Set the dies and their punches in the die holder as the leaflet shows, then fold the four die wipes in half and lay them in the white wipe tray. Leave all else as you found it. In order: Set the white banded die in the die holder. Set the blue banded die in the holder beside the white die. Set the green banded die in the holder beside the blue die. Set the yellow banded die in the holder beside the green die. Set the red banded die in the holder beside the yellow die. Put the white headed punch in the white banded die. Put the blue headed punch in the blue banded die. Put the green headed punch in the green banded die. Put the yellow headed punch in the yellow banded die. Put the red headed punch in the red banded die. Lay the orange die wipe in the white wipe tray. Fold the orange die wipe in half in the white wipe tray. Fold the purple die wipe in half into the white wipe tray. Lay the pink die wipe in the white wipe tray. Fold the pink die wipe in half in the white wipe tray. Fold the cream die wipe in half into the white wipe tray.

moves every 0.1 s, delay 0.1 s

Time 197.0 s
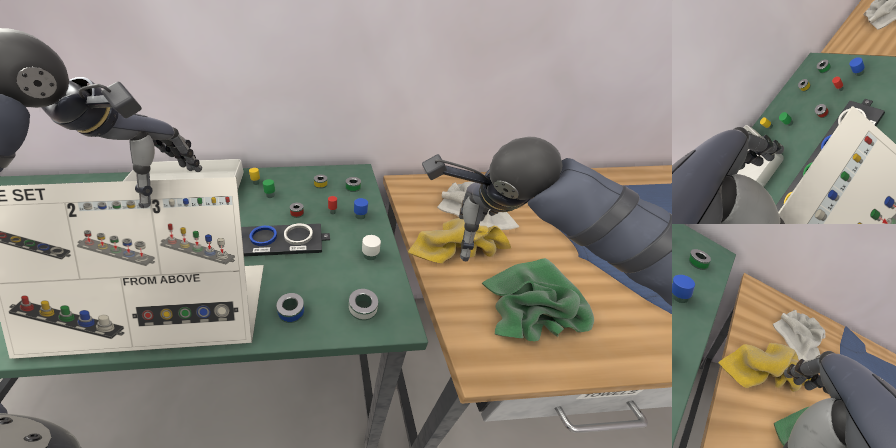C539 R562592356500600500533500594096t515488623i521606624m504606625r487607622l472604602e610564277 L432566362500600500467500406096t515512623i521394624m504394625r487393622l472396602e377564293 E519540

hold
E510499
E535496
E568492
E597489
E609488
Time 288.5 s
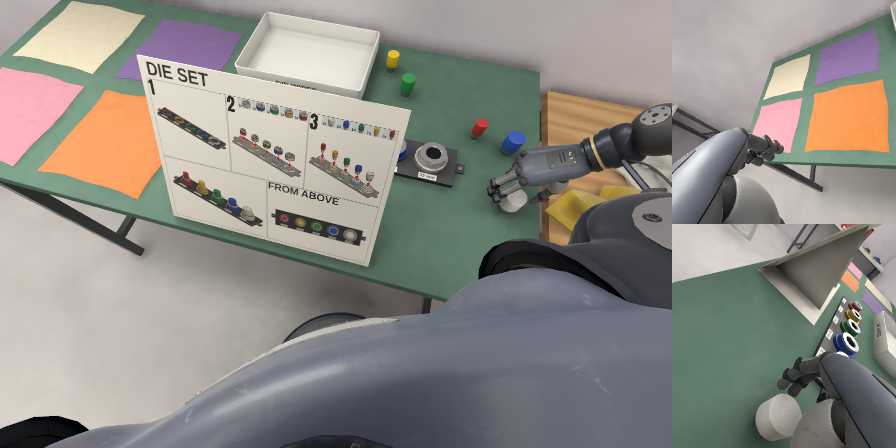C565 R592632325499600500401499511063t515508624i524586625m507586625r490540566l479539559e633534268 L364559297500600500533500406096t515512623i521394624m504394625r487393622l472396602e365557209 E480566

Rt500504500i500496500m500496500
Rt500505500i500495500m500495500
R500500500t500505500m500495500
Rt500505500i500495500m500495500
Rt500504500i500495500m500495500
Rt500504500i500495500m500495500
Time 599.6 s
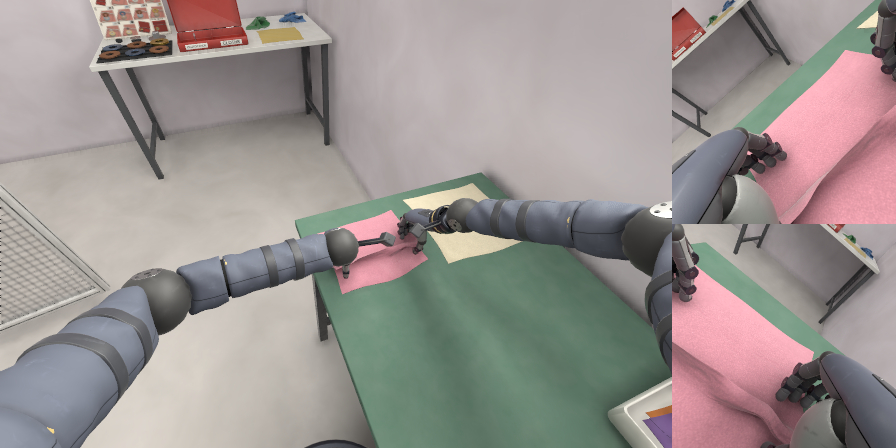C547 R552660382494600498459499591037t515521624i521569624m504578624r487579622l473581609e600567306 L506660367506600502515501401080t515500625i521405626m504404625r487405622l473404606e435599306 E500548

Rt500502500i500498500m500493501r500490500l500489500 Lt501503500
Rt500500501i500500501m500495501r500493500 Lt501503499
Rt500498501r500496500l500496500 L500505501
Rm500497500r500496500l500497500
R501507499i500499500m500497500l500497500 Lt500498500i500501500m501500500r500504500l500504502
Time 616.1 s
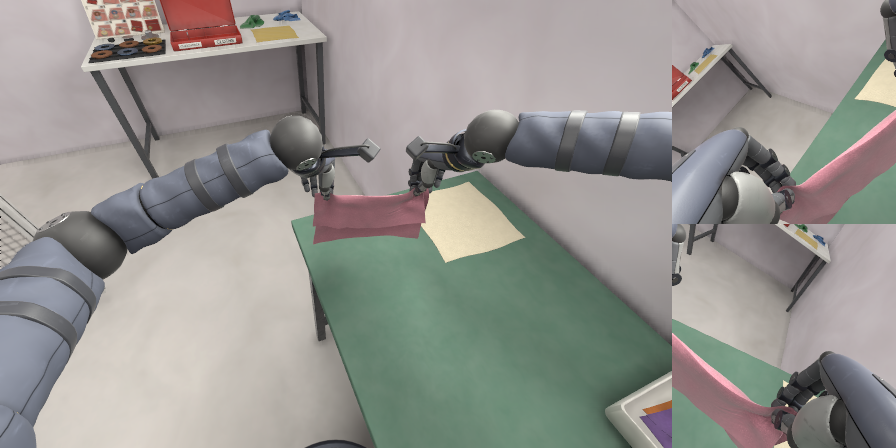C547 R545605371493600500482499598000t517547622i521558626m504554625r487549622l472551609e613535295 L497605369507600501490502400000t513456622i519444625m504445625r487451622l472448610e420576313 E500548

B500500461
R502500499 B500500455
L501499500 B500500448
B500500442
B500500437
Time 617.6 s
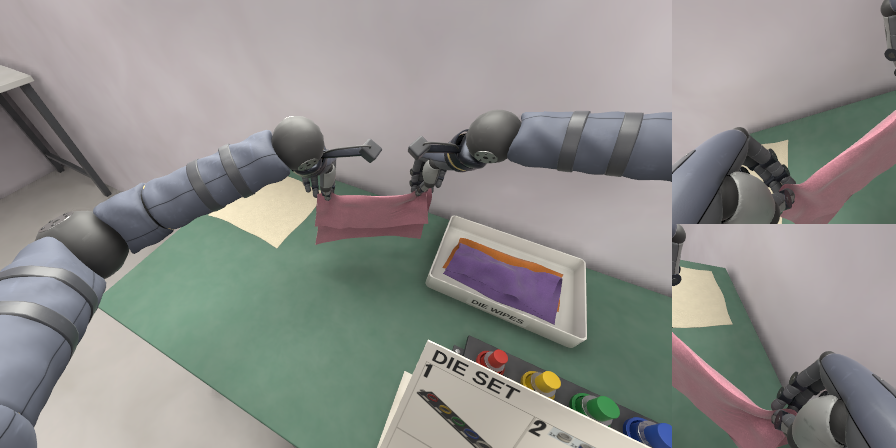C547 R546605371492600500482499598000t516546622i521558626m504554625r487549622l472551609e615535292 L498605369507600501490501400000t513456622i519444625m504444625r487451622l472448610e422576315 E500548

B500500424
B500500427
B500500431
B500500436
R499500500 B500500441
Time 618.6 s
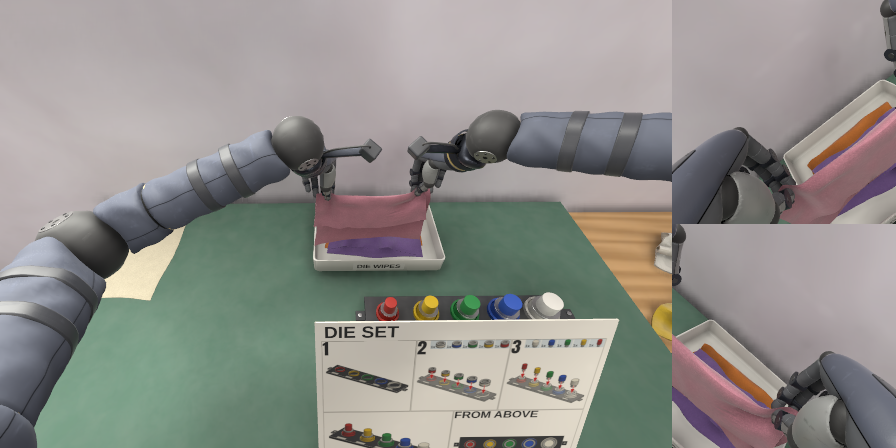C547 R546605371492600500482499598000t517546622i521558626m504554625r487549622l472551609e613535294 L498605369507600501490502400000t513455622i519444625m504445625r487451622l472448610e420576313 E500548

B500500482
R498500500 L498500500 B500500490
hold
hold
hold
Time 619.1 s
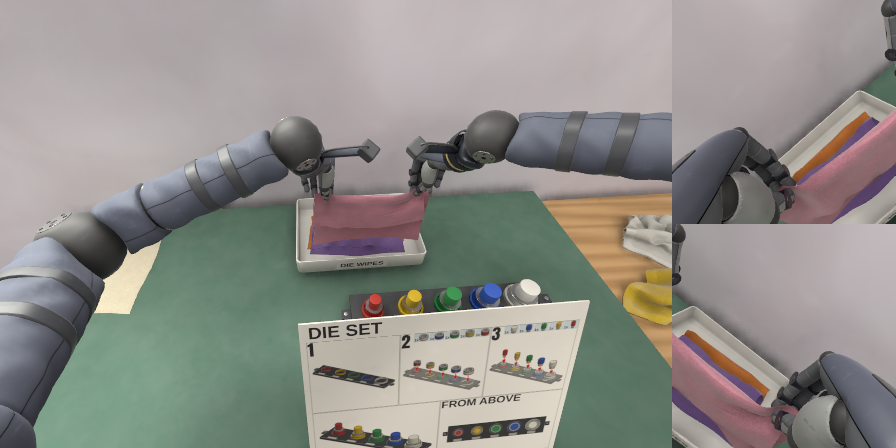C547 R545605371492600500482499598000t517546622i521558626m504554625r487549622l472551609e612535296 L497605369507600501490502400000t513455622i519444625m504445625r487451622l472448610e419576312 E500548

hold
hold
hold
hold
hold
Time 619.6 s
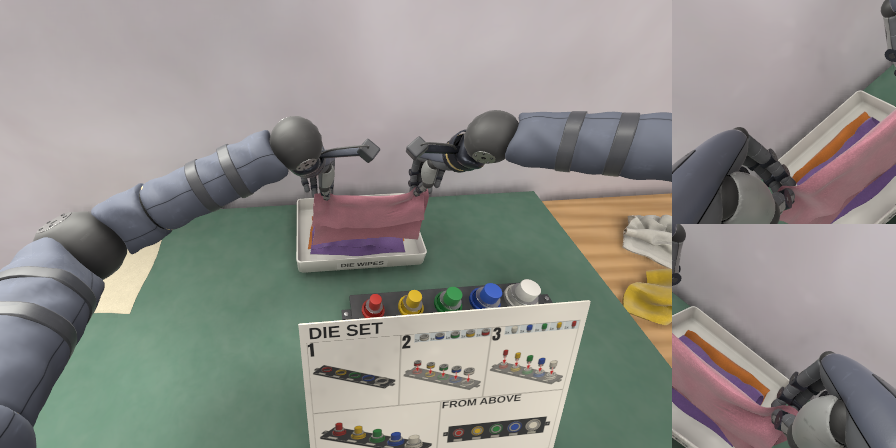C547 R545605371493600500482499598000t517546622i521558626m504554625r487549622l472551609e612535296 L497605369507600501490502400000t513455622i519444625m504445625r487451622l472448610e419576312 E500548

hold
R500501500 L500500500
R499502501 L500501501
R499504503 L499503503
R498505505 L498505504
R498507506500499500500 L497506505500499500500
R498509507 L497508506
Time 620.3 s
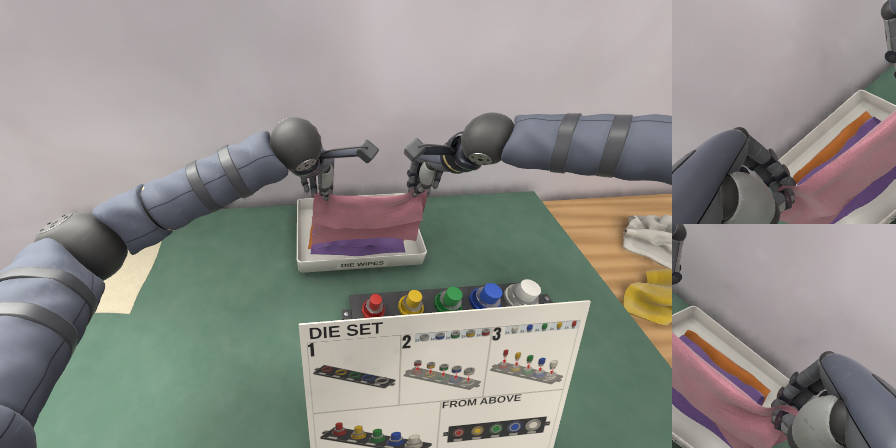C547 R545607373493600500482499598000t517546622i521558626m504554625r487549622l472551609e611537298 L497607370507600501491502400000t513455622i519444625m504445625r487451622l472448610e419577312 E500548

R497511508 L498509507
R496512509 L497509507
R497512510500499500500 L497509508500499500500
R496512509 L496510508
R496511509 L497510508500499500500
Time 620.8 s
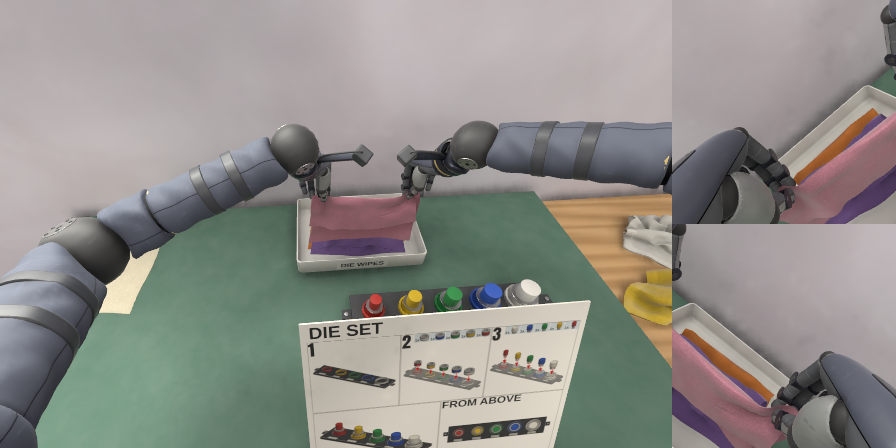C547 R543614378492600499480499598000t517546622i521558626m504554625r487549622l472551609e607541301 L495612375507600501492501400000t513455622i519444625m504445625r487451622l472448610e419579311 E500548

R498512509501499499500 L497509508
R498512509 L498510509
R498512509500500500500 L498511510
R499511510e490503507 L499512510
R499511511e491504506 L499511510
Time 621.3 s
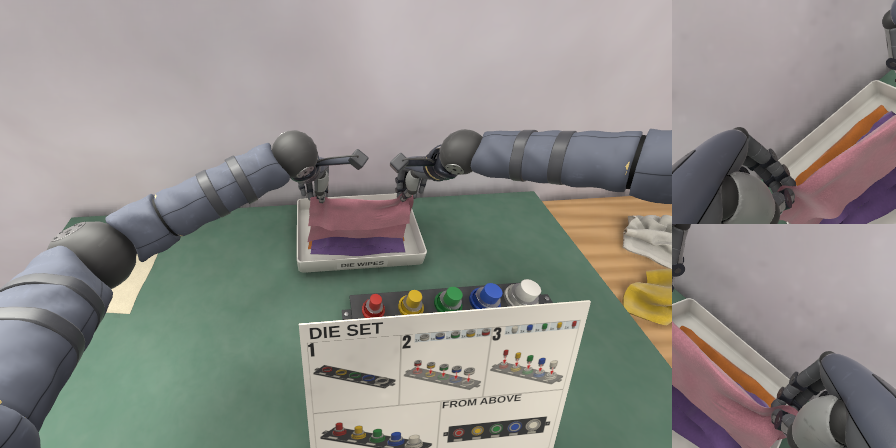C547 R542620383493600499479499598000t517546622i521558626m504554625r487549622l472551609e602544305 L494618380507600501493501400000t513455622i519444625m504445625r487451622l472448610e421581311 E500548

R499510512501500500500 L499510511501500500500
R499510511 L499510511
R500510511501500500500 L499510511501500500500
R499510512 L499509512502500500500
R499509512502500500500 L499510512
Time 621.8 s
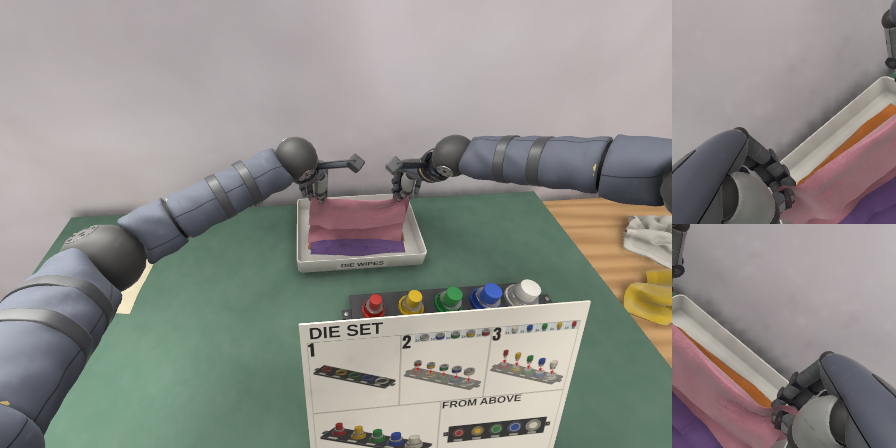C547 R541626389493600500479498598000t517546622i521558626m504554625r487549622l472551609e597549308 L494624386507600502493502400000t513455622i519444625m504445625r487451622l472448610e424582311 E500548

R499510512 L499510512
R499509512 L499509512501500500500
R499509510501501500500 L499509510
R500507503 L500508502
R500505495500500500500 L500505494
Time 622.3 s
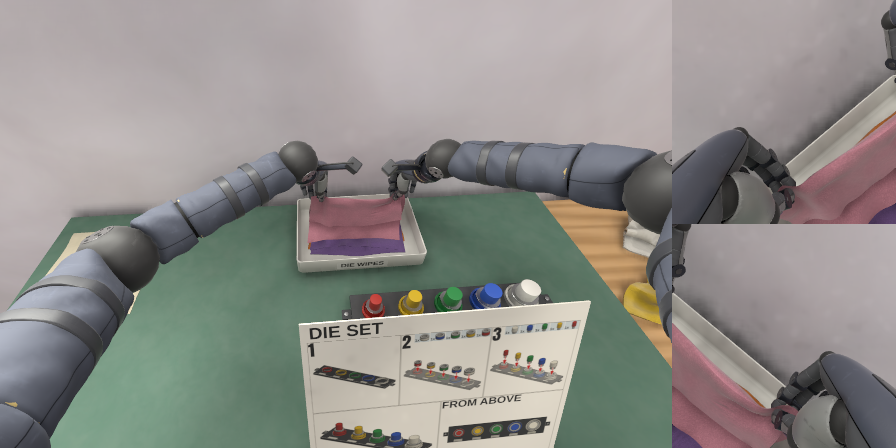C547 R541632395493600502480496598000t517546622i521558626m504554625r487549622l472551609e593553310 L493629392507600503493504400000t513455622i519444625m504445625r487451622l472448610e427583311 E500548

R501502488 L500502488e494501499
R501500485499500500500 L501500486499500500500
R501500485e508493496 L502499486
R501500487499500500500 L501500487498500500500
R502500490498500500500 L500500489
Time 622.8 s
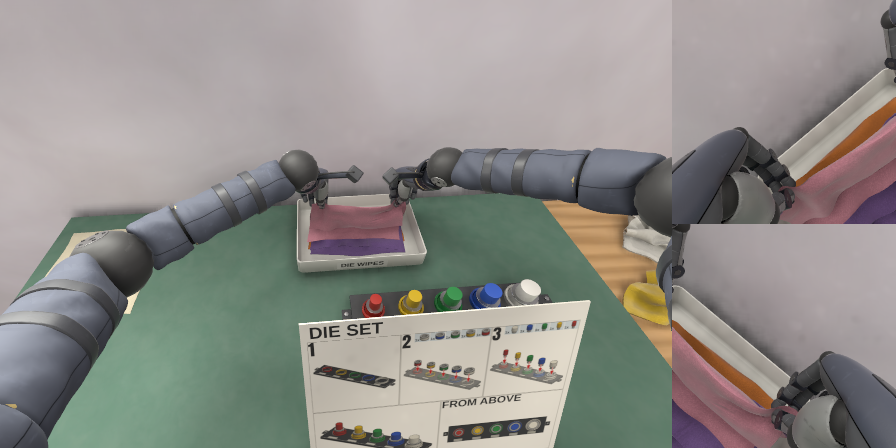C547 R541633389493600501479497598000t517546622i521558626m504554625r487549622l472551609e597551309 L494630386507600502493503400000t513455622i519444625m504445625r487451622l472448610e424584310 E500548

R501500492 L501500491
R500500494 L501500494
R500500496 L500500497499500500500
hold
hold
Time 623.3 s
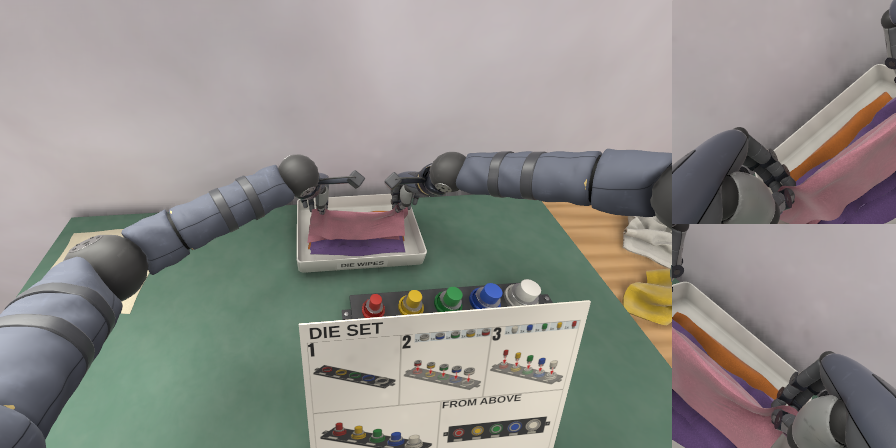C547 R542633385493600500480499598000t517546622i521558626m504554625r487549622l472551609e599551308 L494630382507600500493501400000t513455622i519444625m504445625r487451622l472448610e423585310 E500548

hold
hold
L500500499
hold
hold
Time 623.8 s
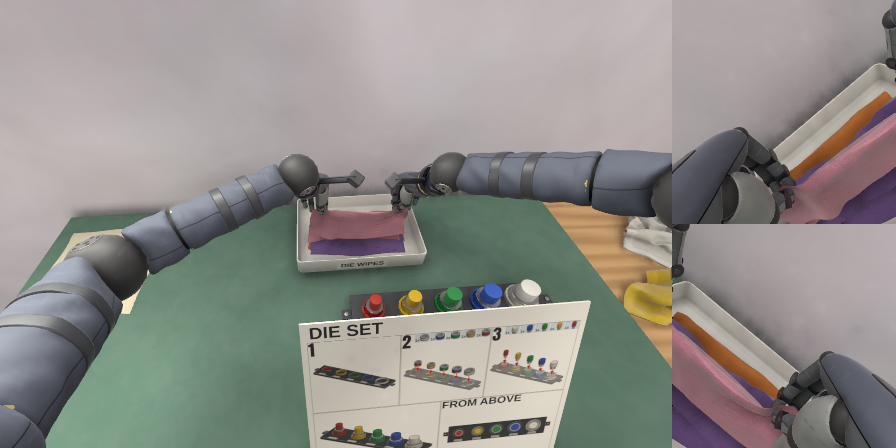C547 R542633385493600500480499598000t517546622i521558626m504554625r487549622l472551609e599551308 L494630382507600500493501400000t513455622i519444625m504445625r487451622l472448610e423585310 E500548

hold
hold
hold
hold
hold
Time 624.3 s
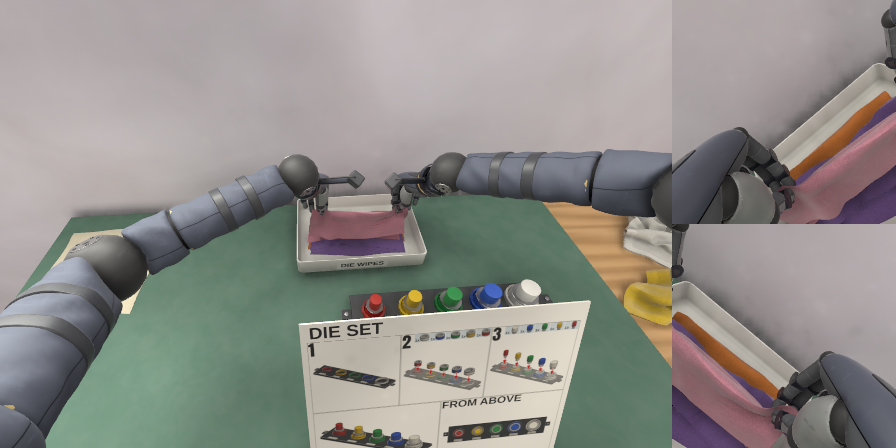C547 R542633385493600500480499598000t517546622i521558626m504554625r487549622l472551609e599551308 L494630382507600500493501400000t513455622i519444625m504445625r487451622l472448610e423585310 E500548

hold
R499501500 L499501500
R499503499 L499503500
R498505499 L498504500
R497507499 L498505501
R497508500 L497507501
R497509501 L497508502501500500500
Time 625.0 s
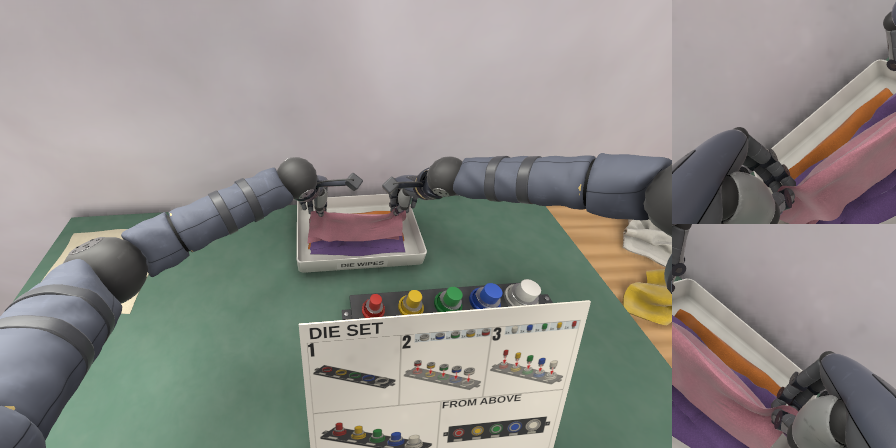C547 R541636385493600499480499598000t517546622i521558626m504554625r487549622l472551609e598553308 L493633382507600500493501400000t513455622i519444625m504445625r487451622l472448610e422586309 E500548

R498509502501500500500 L497509504
R499508503502500500500 L499509506502500500500
R499508505502500500500 L500509506
R499508505502500500500 L500508506502500500500
R500507505502500500500 L499508507502500500500
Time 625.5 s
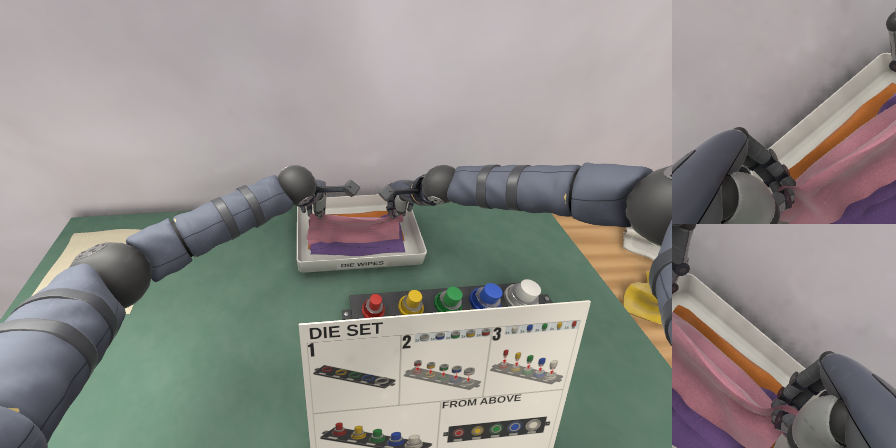C547 R540641387493600502479496598000t517546622i521558626m504554625r487549622l472551609e596557309 L492638386507600503493504400000t513455622i519444625m504445625r487451622l472448610e424588308 E500548

R500507506502500500500 L499508508502500500500
R499508506502500500500 L500508507502500500500
R499507506502500500500 L500508507502500500500
R500506505502500500500 L499507508503500500500
R500506505502500500500 L499507508503500500500
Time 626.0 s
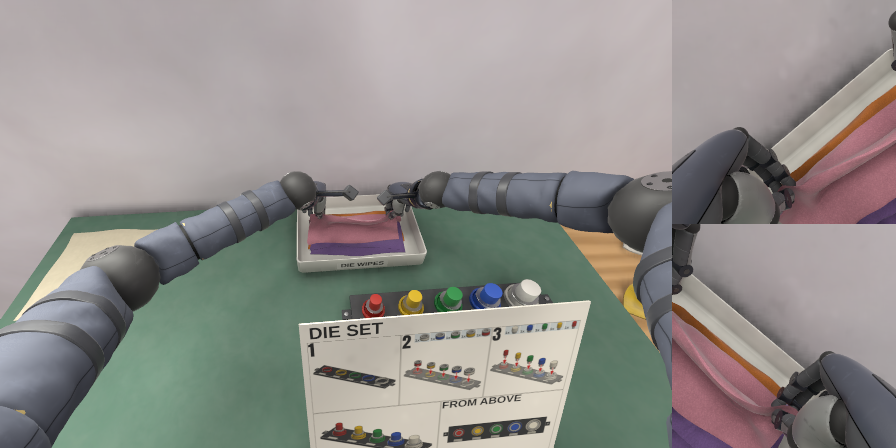C547 R540645391493600506479493598000t517546622i521558626m504554625r487549622l472551609e594560310 L492642390507600507493508401000t513455622i519444625m504445625r487451622l472448610e426590308 E500548

R499506506502500500500 L499508507502500500500
R499505507503500500500 L500507507502500500500
R499505506 L499507508502500500500
R500505505502501501500 L499507507502500500500
R500504505 L500506506502500500500
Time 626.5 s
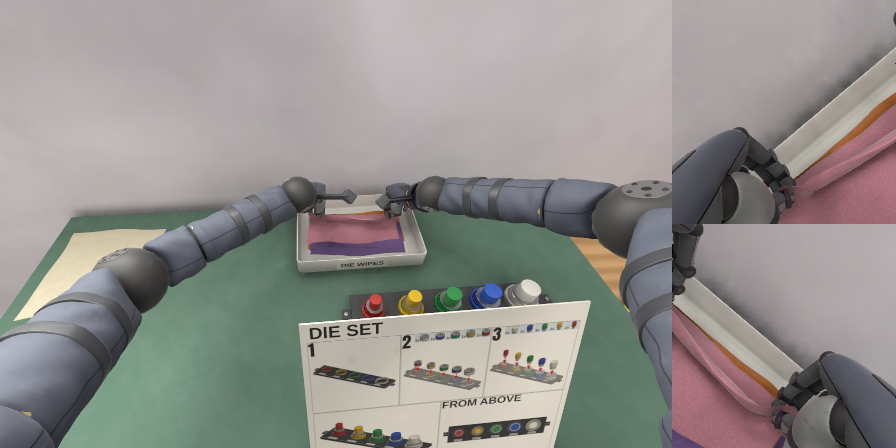C547 R539648394492599510479489597000t517546622i521558626m504554625r487549622l472551609e592564310 L491646394507599511493511401000t513455622i519444625m504445625r487451622l472448610e429591308 E500548

R500504504502500500500 L500505506502500500500
R500503503 L500503505
R500501502 L499502503501500500500
R500500502 L500501501
L500501500
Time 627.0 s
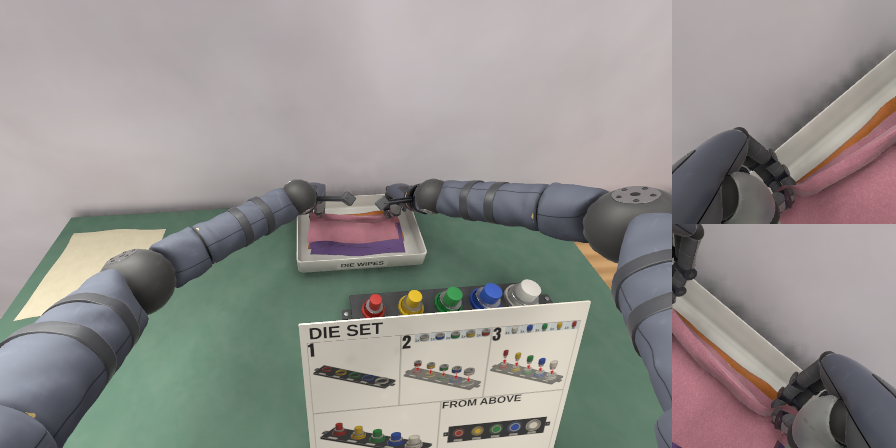C547 R539649396492599511479487597000t517546622i521558626m504554625r487549622l472551609e590566311 L491648397507599513493513401000t513455622i519444625m504445625r487451622l472448610e431592308 E500548

hold
hold
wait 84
R499500501t503528484i499477490 L500500501t507470484i501521491
Rt502518491i499483493m500494497r500503500l500503500 Lt505480491i501515494m501507497r500497500l500498500
R500500502t499499500i500495498m500501499r500508500l500507500 L500499502t503499499i502503498m500500499r500492500l500494500
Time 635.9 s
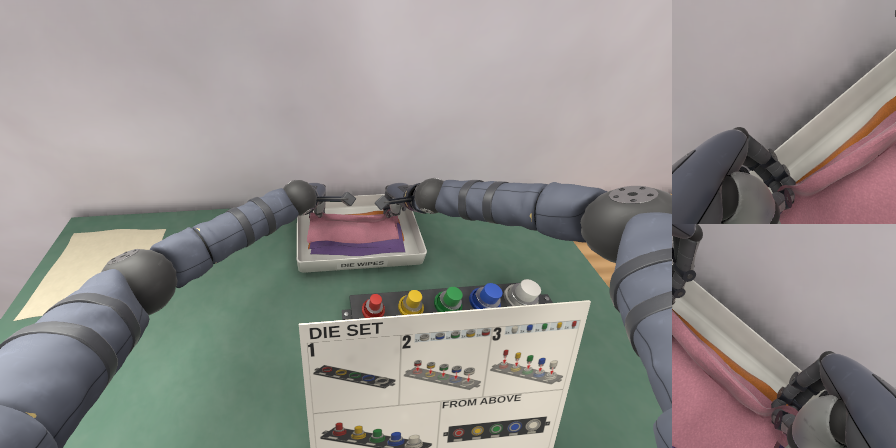C547 R539649396492599511479487597000t516546622i520558626m504554625r487549622l472551609e590566311 L491649397507599513493513401000t513455622i519444626m504444626r487450622l472448610e431592308 E500548

R501500503t499489502i501501499m500505500l500509500 L500499503t502510502i502498500m500497500l500490500
R500500503501500500500t499486503i501502499m501506500r500508500e496496502 L500500503t501513502i501496500m500495499r500492500l500493500
R500500503t499484502i501505499m501508500r500508500l500507500e496497502 L499500503t501515502i500493500m500494500r500493500l500494500
R499499504t499490501i500505500m500506500r500507500l500506500e497500501 L499500503t500509501i500494500m500495500r500494500l500494500
R499500503i500505500m500505500r500506500l500507500 L500500503t500505500i500495500m500495500r500494500l501493500e503497504
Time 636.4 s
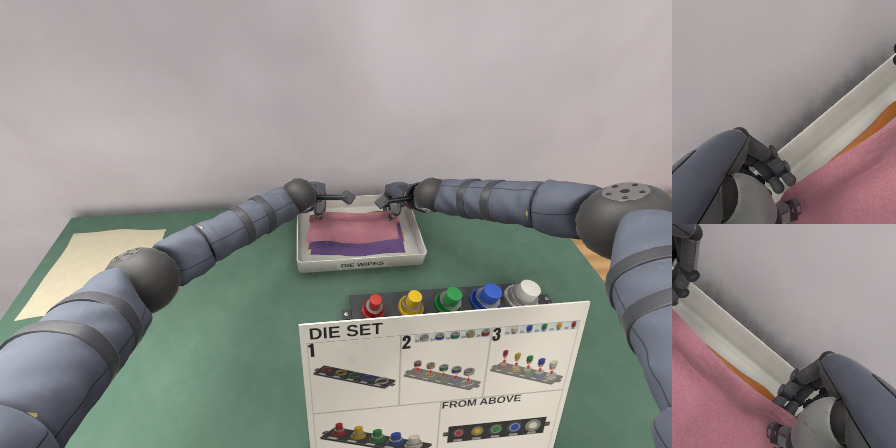C547 R539649398492599512479487597017t515530624i521562625m504563625r487562622l472563609e588565312 L491648399507599513493513401017t515470624i521438625m504438625r487438622l472437610e433591309 E500548

R500499504t500496500i500505500m500505500r500506500l500507500 L500500504500499501500t500503500i500495500m500495500r500494500l501493500
R500499504i500505500r500505500 L499499504t500503500i500496500m500495500r500495500l500495500
R500500504t500497500m500503500r500504500l500504500 L500499503t500503500i500496500r500496500l500496500
R500499507 L499498506
R499497511t500498500i500501500m500502500l500502500 L499497509t500502500m500499500r500498500
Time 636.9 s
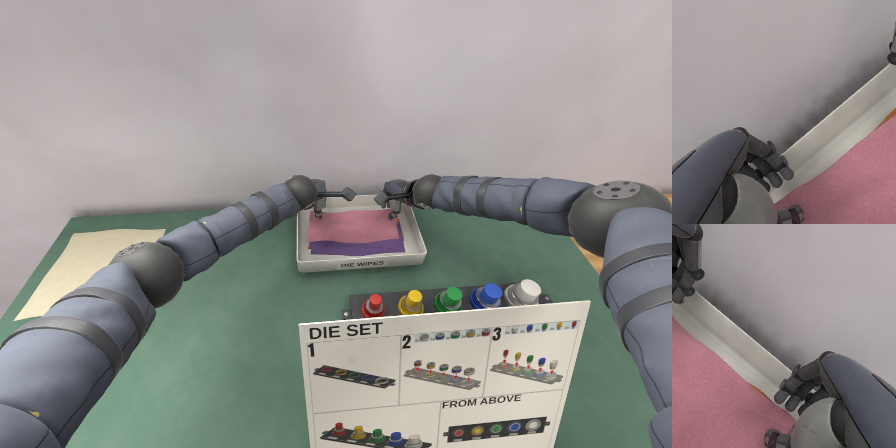C547 R539649401492599512479487597027t515526624i521568625m504568625r487569622l472571609e585565313 L491648401506599513493513401027t515474624i521432625m504432625r487431622l473429610e435589310 E500548

R498496512r500501500 L499496510
R499496511i500501500 L499496509i500499500m500499500
R500495508 L500496506
R500495506 L500495504
R499497504 L500496503
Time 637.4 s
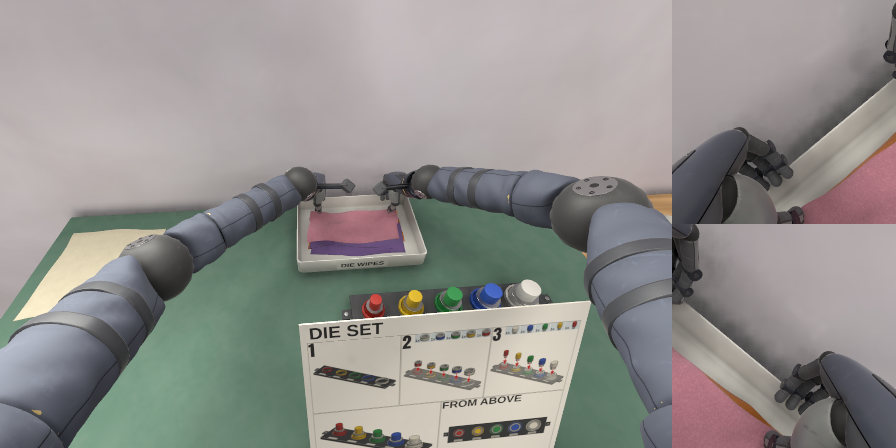C547 R539647406492599512479487597029t515525624i521569625m504569625r487570622l472572609e581565314 L491646406506599513493513401029t515475624i521431625m504431625r487430622l473429610e438587312 E500548

R500499502 L499498502
hold
hold
hold
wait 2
R500499499 L501500499
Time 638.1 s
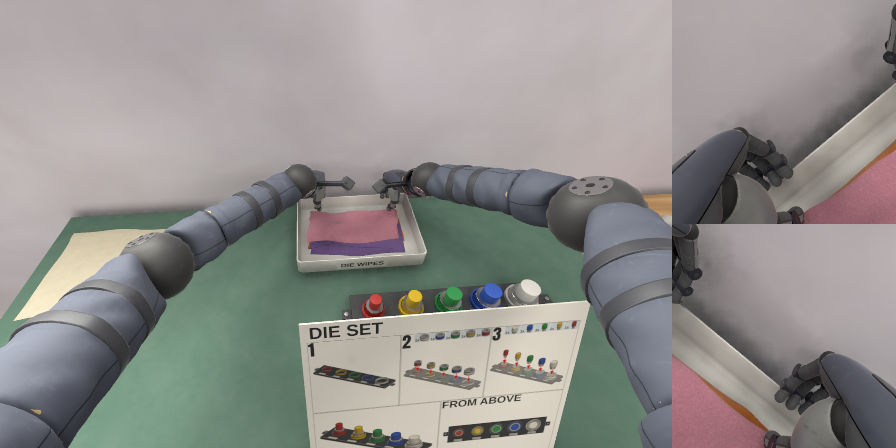C547 R539646407492599512479487597029t515525624i521569625m504569625r487570622l472572609e580565315 L491645406506599513493513401029t515475624i521431625m504431625r487430622l473429610e438587312 E500548

hold
hold
R500498500t500499500i500501500m500501500r500501500l500501500 L500497500t500501500m500499500r500499500l500499500
R500495500t500497500i500503500m500503500r500503500l500503500 L500495500t500503500i500498500m500497500r500497500l500497500
R500490500 L499490499
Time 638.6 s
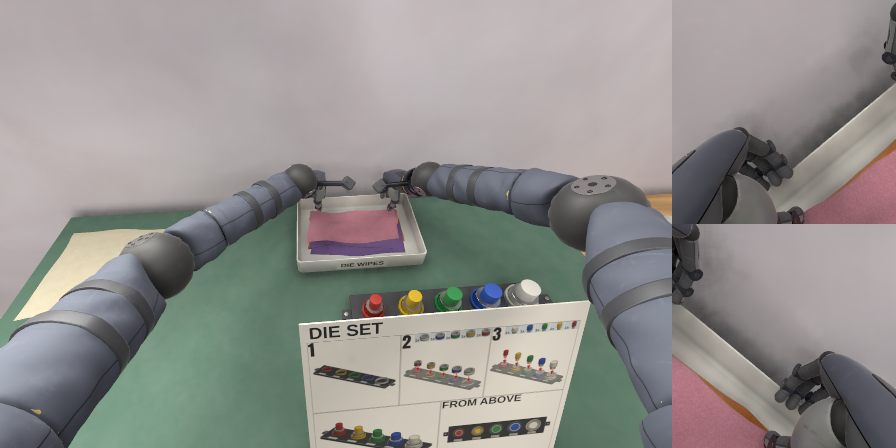C547 R539645407492599512479487597031t515524624i521570625m504570625r487571622l472573609e581564314 L491644406506599513493513401031t515476624i521430625m504430625r487429622l473428610e438586312 E500548

R500485499t500495500i500504500m500504500r500504500l500504500e505487500 L499486497499501499500t500504500i500496500m500496500r500496500l500496500
R500480497i500504500m500504500r500504500l500504500e508484500 L500482495t500505500i500496500m500496500r500496500l500496500
R501478493499500500500t501496500i500504500m500504500r500504500l500504500e512482498 L500480492i500496500l500496500
R501478490t501494500i500505500m500505500r500505500l500506500e513482498 L501479488499500500500t500506500i500494500m500495500r500495500l500494500
R501479488498500500500t500496500l500504500 L502480485498500500500t501503500i500496500m500497500r500497500l500496500
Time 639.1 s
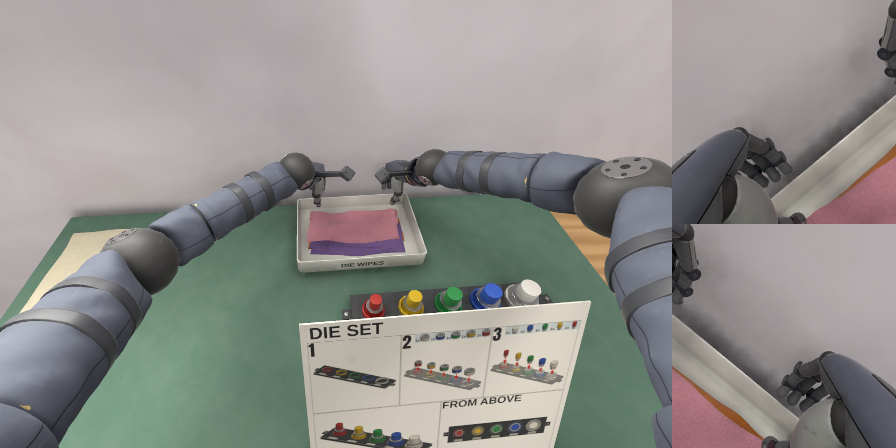C547 R539635404492599511480487597043t515518624i521576625m504576625r487577622l472579609e586555314 L491635402507599512493512401043t514482624i521424625m504424625r487424622l472422610e432584312 E500548

R502482485t500493500i500506500m500506500r500507500l501505500 L501482482498500500500t501507500i500493500m500493500r500493500l500493500e484494499
R501484483497500500500t500496500i500503500m500503500r500504500l500503500 L501484481498500500500t500503500i500497500m500497500r500497500l500497500
R500489484t500494500i500506500m500506500r500506500l500505500 L501489483497500500500t500507500i500494500m500494500r500494500l500495500
R501492487498500500500t500497500i500503500m500503500r500502500l500503500 L501492486t500503500i500498500m500497500r500497500l500498499
R501494492t500496500i500504500m500504500r500503500l500504500 L501494491t500504500i500496500m500496500r500496500l500497499
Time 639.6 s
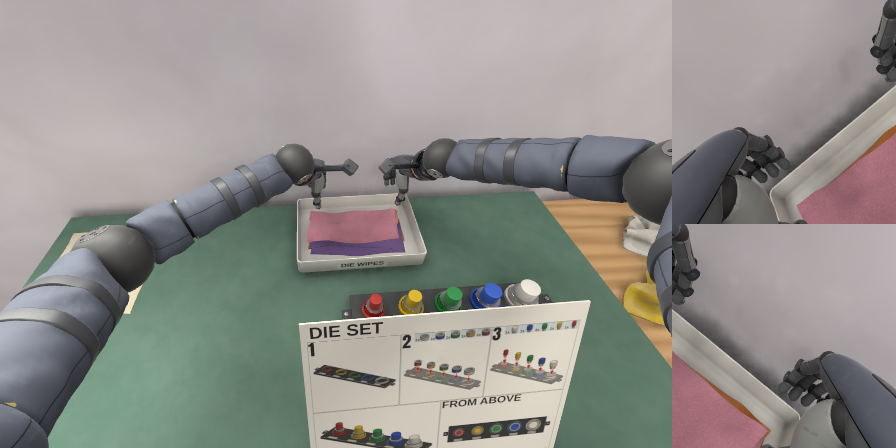C547 R540627396492599508480491598058t515510624i521583625m504584625r487584622l472586609e593548311 L492627393507599508493509401058t515490624i521417625m504417625r487416622l472414610e425582312 E500548

R500497495499500500500t500498500 L500497495499500500500
Rl500501500 L500499498t500502500
hold
R500499500
hold
R500500500
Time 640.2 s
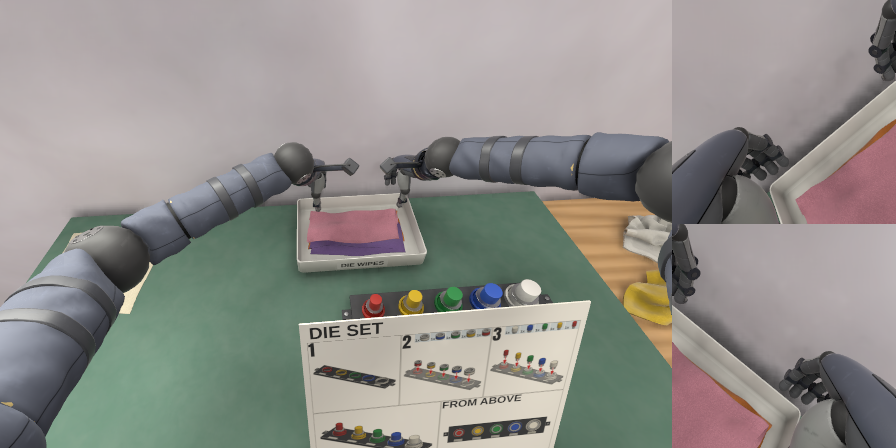C547 R539626395492599507480492598062t515508624i521585625m504586625r487586622l472588609e594547310 L492626392507600507493508401062t515492624i521415625m504415625r487414622l472413609e424582311 E500548

R500502501499500500500m500499500 L500501500499500500500i500501500
R500503502t500501500i500499500m500500501r500498500l500498500 L500504502t500498500r500502500l500501500
R500506503498500500500t500506500i500496500m500499500 L500507505498500500500t500493500i500503500m500502500
R499510505497500500500t500504500m500497500r500497500l500497500 L499510506497500500500t500496500i500503500m500503500r500503500l500504500
R499514507496500499500t500508500i500496500r500497500l500497500 L499513508496500499500t500492500i500505500r500503500
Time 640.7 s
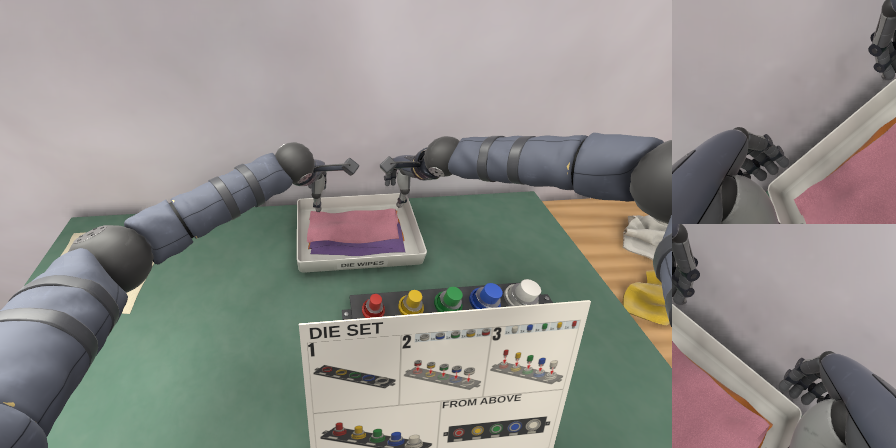C547 R540629396492600504480494598058t515511624i521583625m504585625r487584622l472586609e592549312 L492629393507600505493505400057t515488624i521416625m504416625r487416622l472414609e426582312 E500548

R499516508496500499500t501518498i499491499m500494499r500495500l500495500 L500517510496500499500t501482497i500511499m501506499r500505500l500505500
R499518508495500500500t500502500i500497500m500495500 L500518511496500500500t500499500i500501500m500501500
R500518508495500500500t501508499i500494500m500496500r500495500l500496500 L500518509495500500500t500491499i500506500m500505500r500505500l500504500
R500518508495500499500t499494501i500500501 L499518508495500500500t499506501i500500501
R499520506496500499500t500503500i500498500r500496500l500497500 L499520507496500500500t500497500i500503500m500501500r500504500l500504500
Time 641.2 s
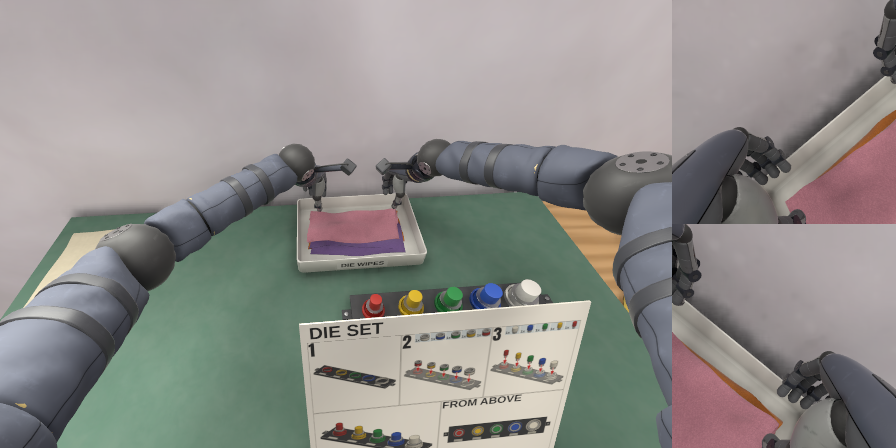C547 R539638400493600495480504598040t515521624i521576625m504578625r487578622l472580609e583559314 L491638398507600496493496400041t515478624i521424625m504421625r487422622l472420609e435583313 E500548

R499521504496500499500t501512498i500494499m500497499 L500521505496500500500t501487498i500508499m500503500
R500521503496500500500t500501500i500499500m499500500r500498500l500497500 L500521504496500500500t500501500i500502500m500501500r500503500l500503500
R500519503496500500500t500505499i500496500m500498500 L500518503497500499500t500496500i500504500m500503500
R500515502t499493501i500501501m500497501r500499500 L500515502497500499500t499508501i500497500m500503500
R500510501499500500500 L499510501
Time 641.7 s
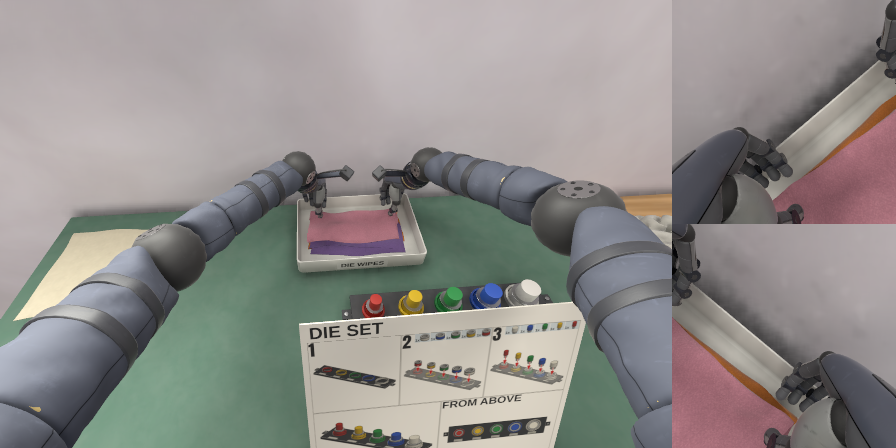C547 R539649401494599487479512597033t515526623i521572625m504577625r487575622l472576609e574569315 L491649400508599488492488401033t515475624i521429625m504424625r487426622l472424609e446584313 E500548

R500506500499500500500 L500504500i500498500
L500502500
hold
Rt500499500
hold
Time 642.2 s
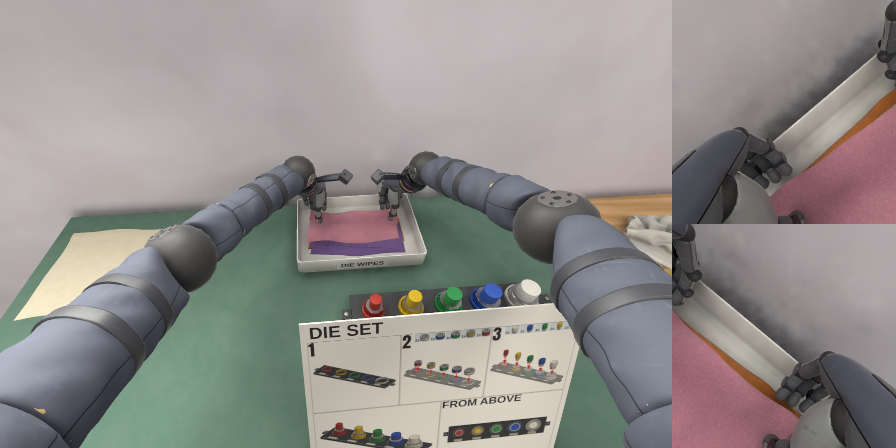C547 R539651402494599486479513597037t515521624i521573626m504574625r487574622l472576609e572571315 L491651400508599487492488401037t515479624i521427625m504427625r487426622l472424609e447584313 E500548

Rm500499500r500499500l500499500
L500499499499500500500m500501500
Ri500499500r500498500l500498500 Lm500499500r500502500l500502500
R500500499t501505499i500496499m500499499 L500500499t501494500i500503500m500501500
R501501498t500503500i500497500m500497500r500497500l500497500 Lt500498500m500503500r500504500l500504500
R501501498t501506499i500496499m500498499 L500501498t501494500i500503500m500502500
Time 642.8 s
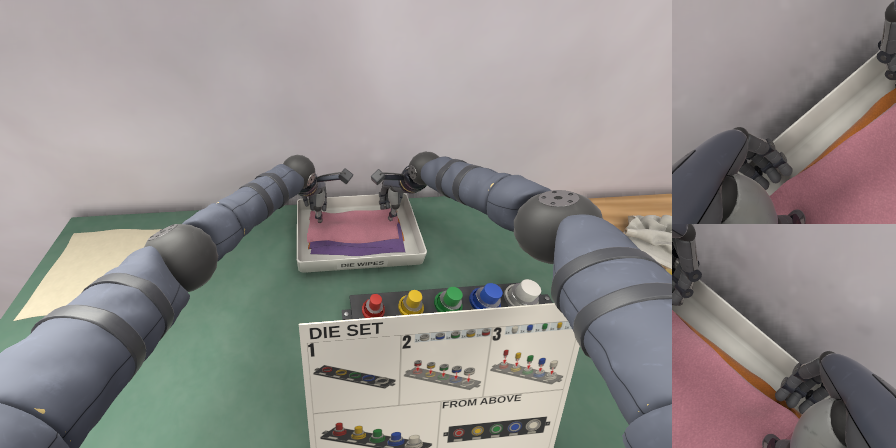C547 R539651401494599486479513597032t515524624i521570625m504572625r487572622l472574609e573571315 L491651400508599486492487401032t515476624i521429625m504428625r487428622l472426609e447584313 E500548

R500501498t501515497i500492498m500495499r500496500l500496500 L500501497t501484496i500509498m500506499r500504500l500504500
R499500498t500502501i500498500m500496500 L500501497500499501500t500500501i500501500m500501500
R500500497t500504500i500497500m500498500r500495500l500495500 L500500498t500492498i500505499m500503499r500505500l500505500
R501500497t499495502i500502501m500499501r500497500e503494501 L500500498t499505502i500499501m500502501r500503500l501503500
R501500497501500500500t500502500i500499500r500495500l500495500 L500500497501500500500t500498499m500501500r500503500l501503500
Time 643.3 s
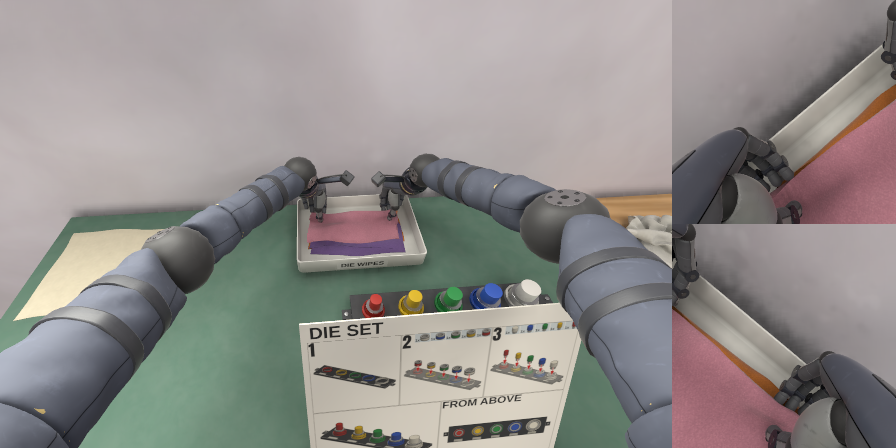C547 R539652400494599486479513597021t515530624i521565625m504567625r487566622l472568609e574570315 L491652399508599486493487401019t515468623i521435624m504432625r487434622l472432609e446585313 E500548

R500500497503500500500t501514496i500493498m500496499 L500499497502500500500t501488497i500506499m500503500r500502500l500502500
R500500497503500500500t500503500i500497500m500495500r500496500l501496500 L499499497503500500500t500498501i500504500m500505500r500504500l500504500
R500498497503500500500t500501501i500498501 L500499496503500500500t500501502m500504501
R500498497503501500500i500500502m500497501r500496500l500496500 L500499496503500500500t499504502i500501501m500504500r500505500l500504500e489501499
R500499497503500500500t500500501i500497501m500496500 L501498497503500500500t500500501i500503501m500505500l500503500
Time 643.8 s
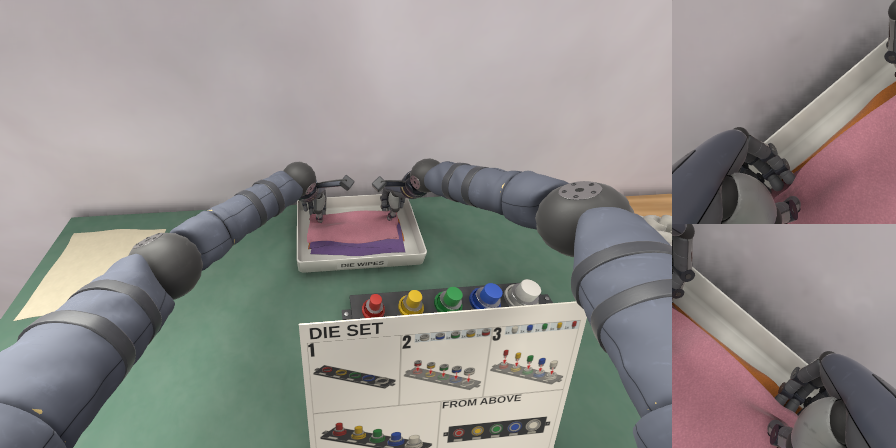C547 R540652399494599491480507598014t515534624i521562625m504562625r487561622l473562609e579566315 L491651397507599491493492401014t515467624i521438625m504437625r487439622l472437609e440587312 E500548

R500498497503500500500t500503500i500495500m500495500r500496500l500496500 L500497498504500500500t500496500i500504500m500505500r500504500l500504500
R500497498504500500500t500504500i500495500m500495500 L500498498504501500500i500505500m500505500
R500497498504500501500t501511497i500493498m500497499r500495500l500496500 L500498498504500500500t500494498i500504499m500501499r500505500l500505500
R500498497503500501500t502525490i499486495m500494497r500495500l500496500 L500498498503500500500t502483494i499510497m500504498r500505500l500505500
R500498498t504535481i499480491m500490495r500495500l500495500 L501498498502500501500t500497500i500505500m500505500r500506499
